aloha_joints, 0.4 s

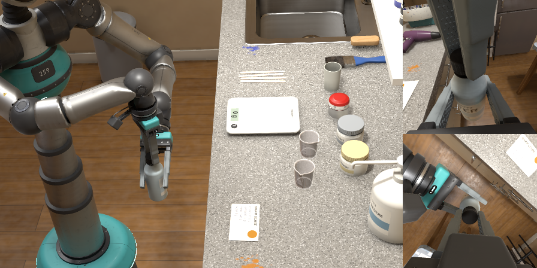R joints 85 1 -75 66 -102 101 164, 460 62 180, 1 0 -100, 98 -21 1, 30. L joints 20 40 -35 113 -130 39 -6, 475 45 101, 63 -64 -44, -72 -70 -1, 49. Torso joints 346. Camera 1538 -603 1333, -60 46 -66, 66 75 -8
[0.344, 0.701, -0.614, 1.966, -2.268, 0.673, -0.111, 0.61, 1.484, 0.025, -1.306, 1.150, -1.772, 1.771, 2.871, 0.37, 0.346]

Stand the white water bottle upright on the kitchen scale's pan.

[0.332, 0.693, -0.601, 1.977, -2.302, 0.683, -0.082, 0.48, 1.482, 0.025, -1.306, 1.147, -1.774, 1.769, 2.884, 0.57, 0.346]
